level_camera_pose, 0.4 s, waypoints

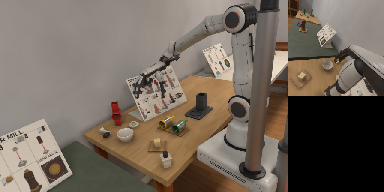R -14 427 1062, -13 96 -25, -98 -16 -12, 127, tips 22 -7 176, 34 141 178, 9 141 178, -14 57 94, -30 56 85. Base. Camera 1480, -4 37 93, 99 11 0
R497607516487596475402484488127t500500500i500500500m500500500r500500500l500500500 B500500500

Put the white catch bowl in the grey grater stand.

R482610509490598485409485461128
